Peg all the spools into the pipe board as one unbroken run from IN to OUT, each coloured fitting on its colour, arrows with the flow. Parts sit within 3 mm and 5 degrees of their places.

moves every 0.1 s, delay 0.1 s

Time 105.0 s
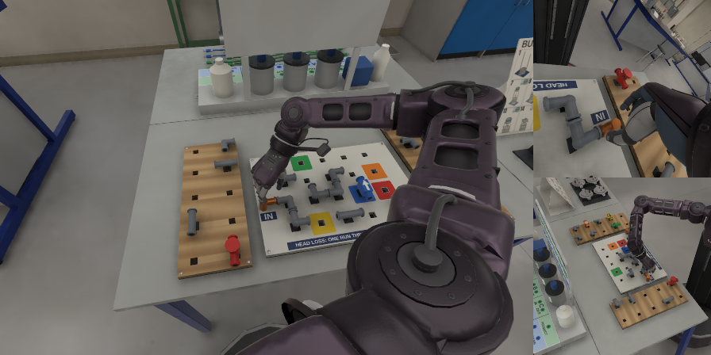C552 R498620333501600501427502432028t512511605i513567605m505537562r492534555l482533550e569556328 E460552

R443500484500518501500
R444499484500517501500
R443500484500517501500
R444501485500517501500
R450505486500518501500
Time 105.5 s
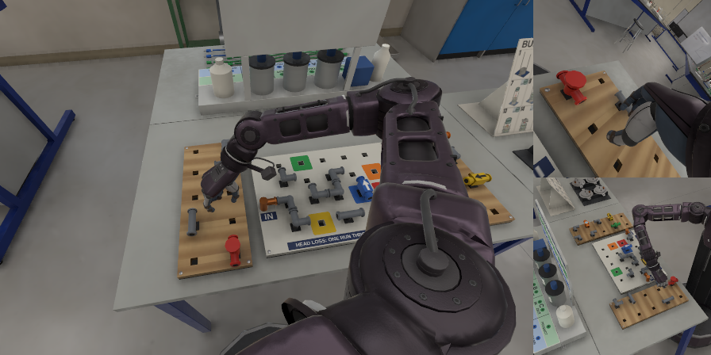C552 R472620326501600500411501455027t512512604i513567605m505537562r492534555l482533550e555559334 E460552

R460509488500517501500e466506507
R475513492500515501500e479507503
R488513496500512501500e490506501
R496509498500507500500e497505500
hold
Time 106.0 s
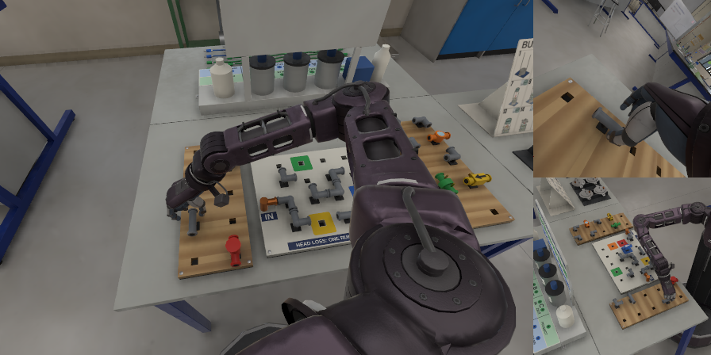C552 R455625322500600500402500480027t512512604i513567605m505537562r492534555l482533550e541563337 E460552

hold
hold
hold
R500507499t500505500i500495500
R500514499
R500515499i500495500
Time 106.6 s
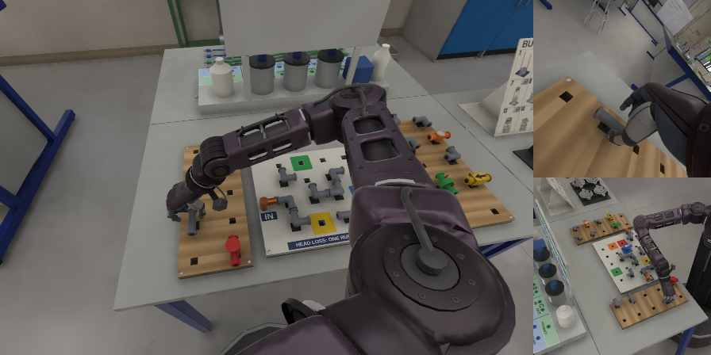C552 R455627322500600500402500482024t512514604i512565605m505537562r492534555l482533550e540563337 E460552

R500511499t500503500i500495500
Rt500503500i500495500
Ri500495500
Rt500503500i500495500
Rt500503500i500495500
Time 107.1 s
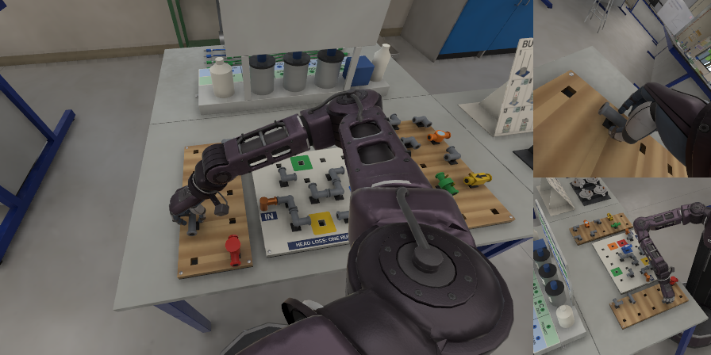C552 R455631322500600500402500482016t513519604i513558605m505537562r492534555l482533550e540566337 E460552

Rt500503500i500495500
Rt500503500i500495500
Rt500503500i501495500
Rt500504500i501495500
Rt500499500
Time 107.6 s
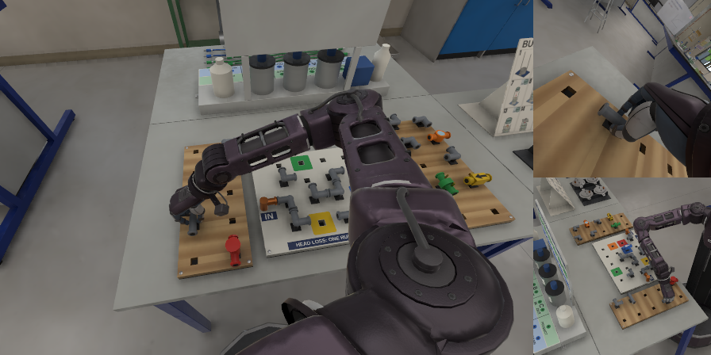C552 R455631322500600500402500482009t513522604i513551606m505537562r492534555l482533550e540566337 E460552

Rt500502500i500497499m500500499r500500499l500500499
R500496499m500500498l500500498
R500492499t500505499i500496499m500500497r500500498
R499484499
R500478499500501500500
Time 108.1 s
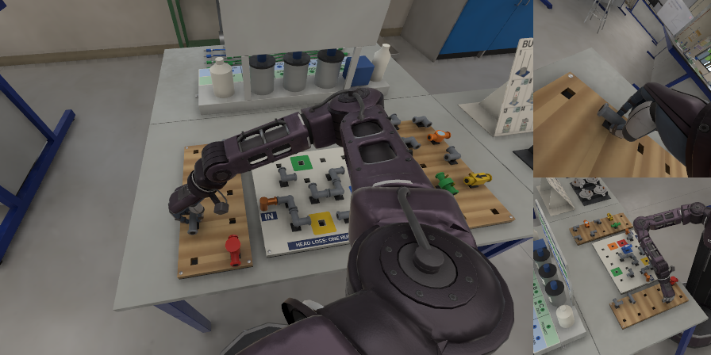C552 R455629322500600500402500482008t513522604i513550606m505537560r492534554l482533548e540565337 E460552

R504472502500506500500r500500499
R512470507500512500500l500500499
R525476515501516500500
R536486522501518500500
R543494527500519500500
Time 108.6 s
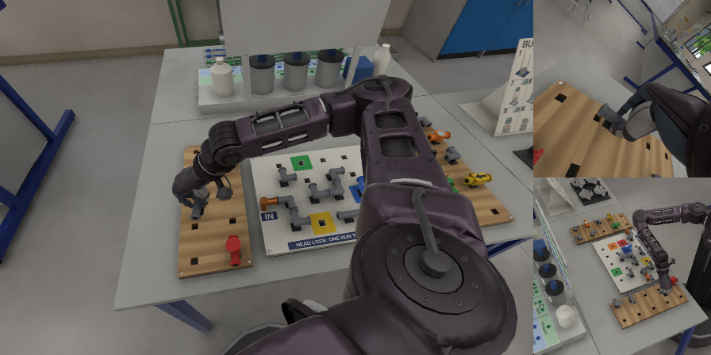C552 R462616326500600500400500500008t513523604i513550606m505537560r492534553l482533547e548560336 E460552

R545498528500520500500
R544500527500519500500
R544500527500519500500
R544500528500519500500
R544500528500520499500
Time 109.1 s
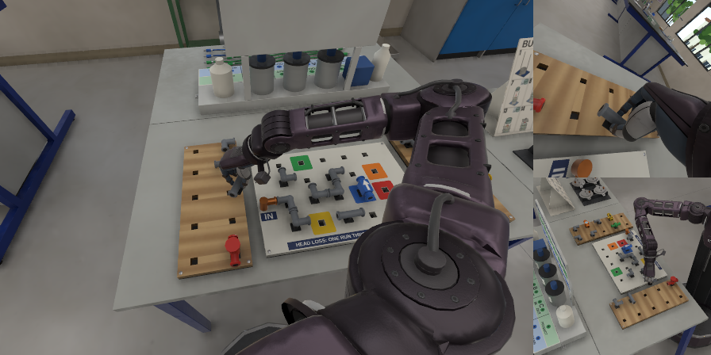C552 R485615341499600500406499533008t513523604i513550606m505537560r492534553l482533547e570556327 E460552

R544499528500519499500
R545499528500519499500
R545500528500519500500
R544500528501520500500
R544500528501520500500
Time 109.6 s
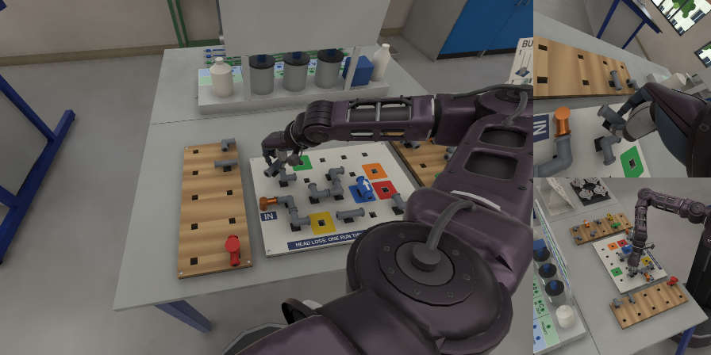C552 R510615357499600500425500566008t513523604i513550606m505537560r492534553l482533547e585551315 E460552

R544499529500520499500
R544499529500519499500
R544500528500519499500
R544501527500519500500
R543503527501520500500
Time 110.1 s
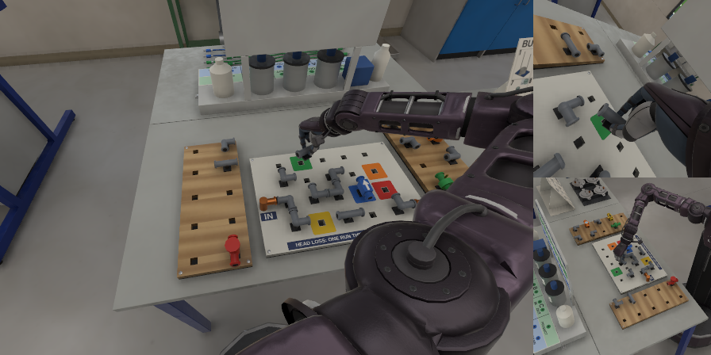C552 R533616372500600499451500587008t513523604i513550606m505537560r492534553l482533547e590549309 E460552

R535511523501520499500
R524519516500519499500
R512520508500516500500
R504515503501512500500
R500508500501507499500
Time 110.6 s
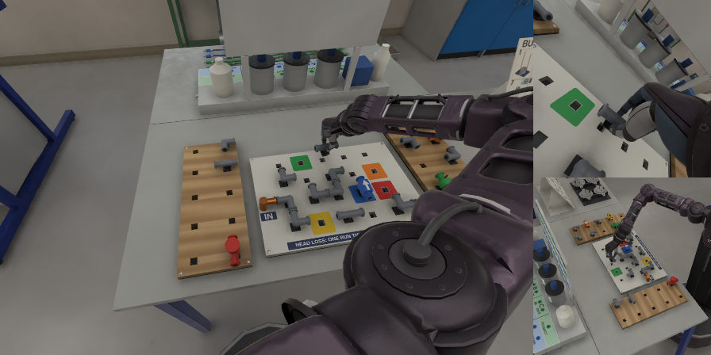C552 R544623380499600500478500598008t513523604i513550606m505537560r492534553l482533547e589549310 E460552

hold
hold
R499500499500500500500
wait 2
R499500499499500500500t501504500
R499501500497501500500
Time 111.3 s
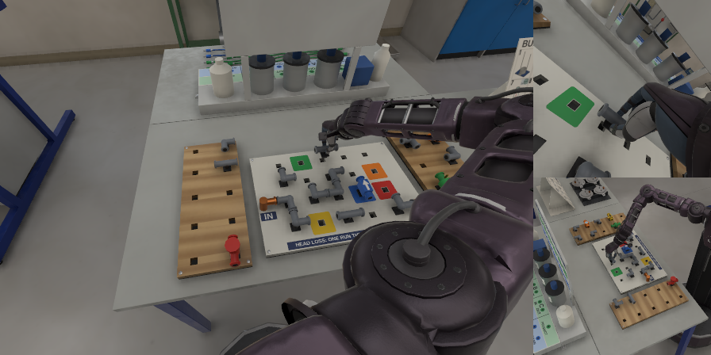C552 R544624380500600500482500598008t513523604i513550606m505537560r492534553l482533547e588550311 E460552

R498502501496501499500
R498502501496501499500
R499502500497501499500
R499503500
R499505500
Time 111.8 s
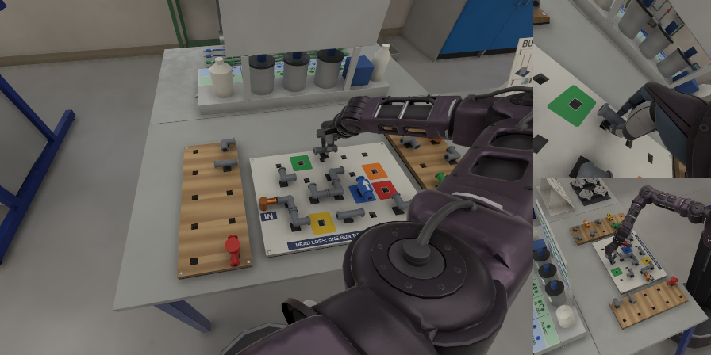C552 R544625380501600494484506599008t513523605i513550606m505537560r492534553l482533547e587551313 E460552

R500506499
R500506499
R499504499
R499503499
R499502499
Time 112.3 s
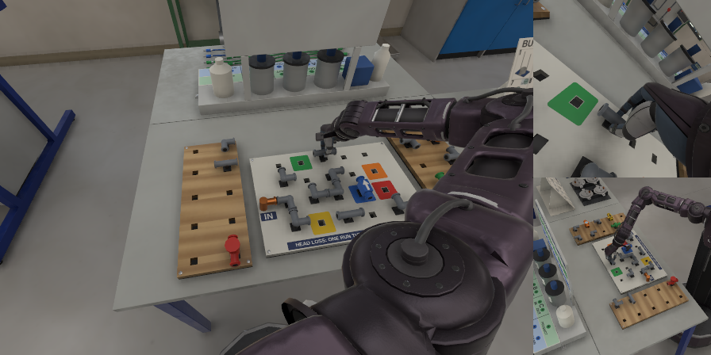C552 R544628380501600494484506599008t513523605i513550606m505537560r492534553l482533547e586552314 E460552

R500502500
R499503500
R499505499
R499505499
hold
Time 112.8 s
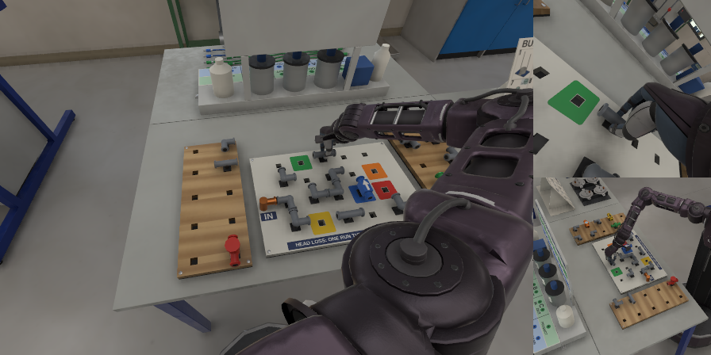C552 R544630380501600494484506599008t513523605i513550606m505537560r492534553l482533547e586552314 E460552

hold
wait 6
Rt500503499i500497499
R499501500t500501500i500499500
Rt500499500i500501500
R499500499t500497500i500503500
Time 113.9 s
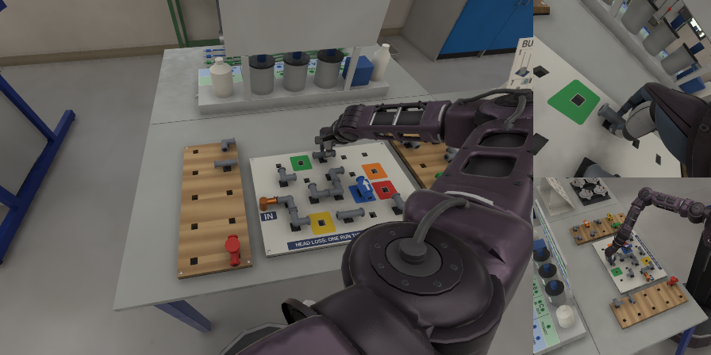C552 R544631380501600494484506599009t513522605i513550606m505537560r492534553l482533547e585552315 E460552

R500496499t500495500i499505500
R500491499t500487499i499516499m500500501r500500501l500500501
R499483499t500487499i500518499m500500502r500500502
R497477499500499500500t500491499
R489477501500496500500t500497500m500500502r500500502l500500501
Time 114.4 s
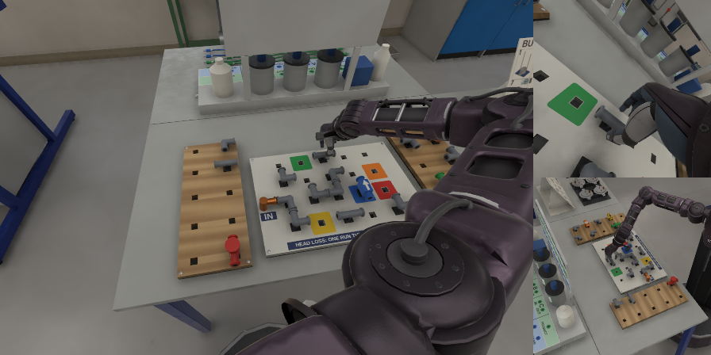C552 R544625380501600494484506598031t513509604i513568605m505537561r492534554l482533548e587551313 E460552

R477480503501492500500i500502500l500500502
R462488506501489500500
R452495507501487500500
R447499508501487500500
R447500508501487501500
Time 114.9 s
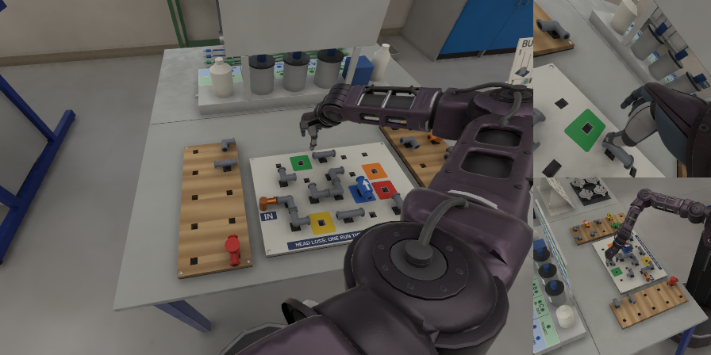C552 R525620383502600496466504594032t513509605i513570605m505537562r492534555l482533550e580554319 E460552

R447500508501486501500
R448499507501486501500
R448499507501487501500
R448499507501487501500
R447500507501487500500e462506518
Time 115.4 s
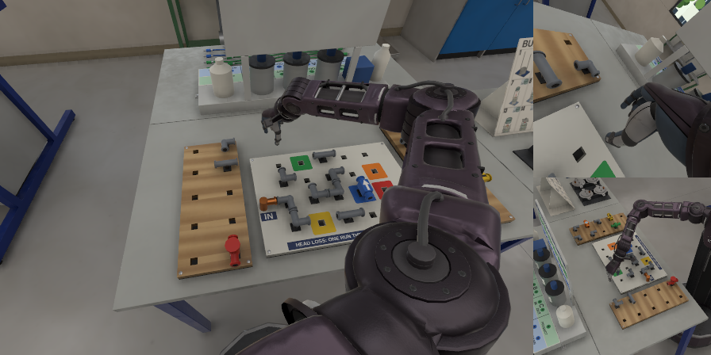C552 R499620387501600497444503583032t513509605i513570605m505537562r492534555l482533550e564560330 E460552

R447500507501487500500e460505516
R447499508502486501500e457505515
R450500507501486501500
R456504506501487501500
R465509504501488501500
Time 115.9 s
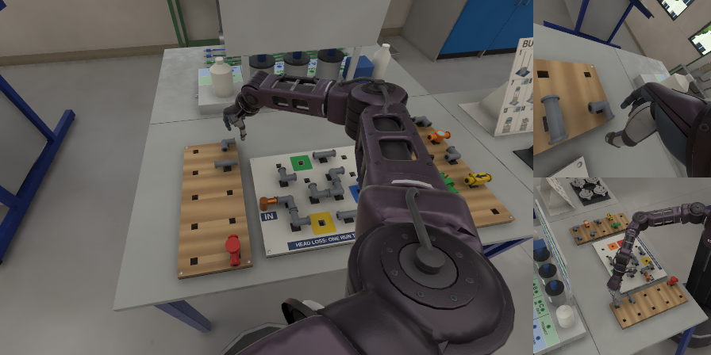C552 R475620391501600499427502569032t513509605i513570605m505537562r492534555l482533550e546562336 E460552

R478512502501489501500
R490512500501491501500
R498507499501495501500
R500502499
hold
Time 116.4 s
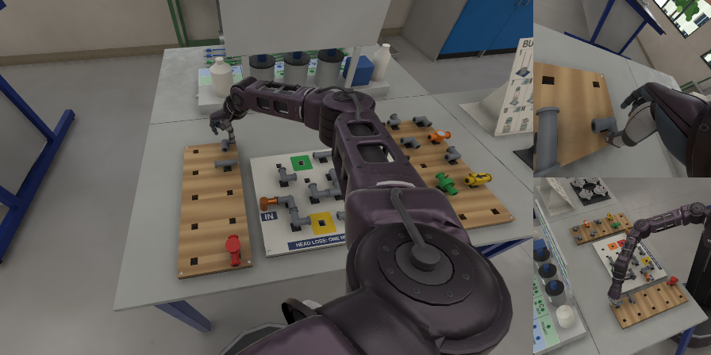C552 R467625392500600500418500557032t513509605i513570605m505537562r492534555l482533550e535566337 E460552

hold
hold
R500506498t500505500i500495500
R500513498
R500514499t500505500i500495500
R500510499t500504500i500495500
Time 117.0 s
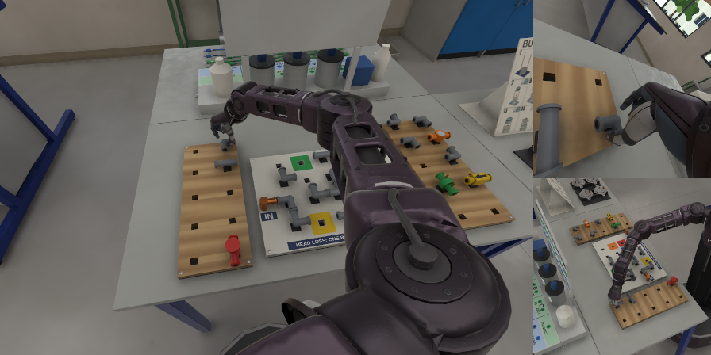C552 R467629392500600500418500557026t513513605i513566605m505537562r492534555l482533550e535568337 E460552

Rt500504500i500495500
Rt500504500i500495500
R500499499t500504500i500496500
Rt500504500i500496500
Rt500504500i500496500
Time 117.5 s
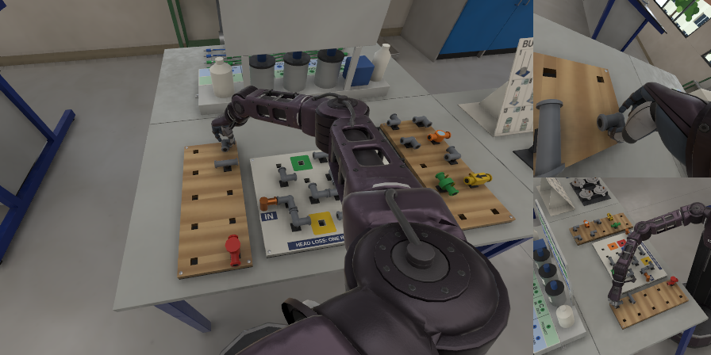C552 R467631392500600500418500557018t513518605i513559605m505537562r492534555l482533550e534569336 E460552

Rt500504500i500496500
Rt500505500i500496500
R500498499t500501500i500499500
R500495499t500503499i500497499m500500499r500500499l500500499
R500490499m500500498r500500498l500500498
R500483498t500505499i500496499
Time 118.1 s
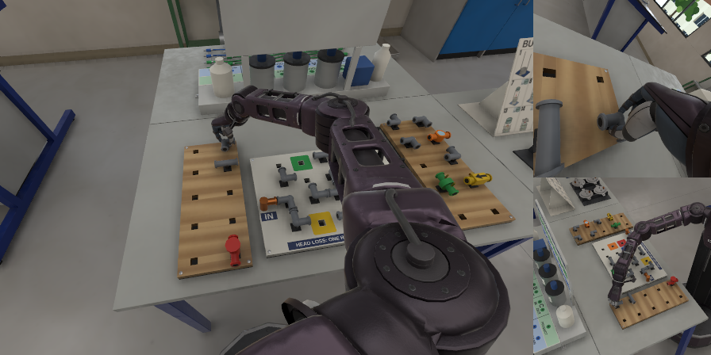C552 R467630392500600500418500557014t513520605i513557605m506537562r492534555l482533550e534569336 E460552

R501478498m500500498
R504473497r500500499
R510470494l501500499
R523476488
R536484483e543486493
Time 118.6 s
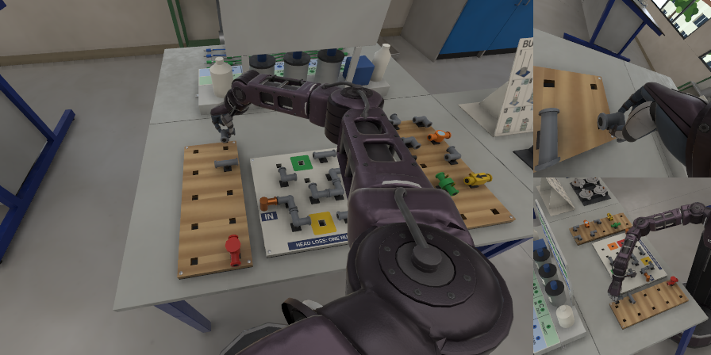C552 R469619391500600500418500557013t513521605i512556605m506537560r492534553l482533548e540564337 E460552

R543493480
R545497478
R545500478499500499500
R545500479
R544501479
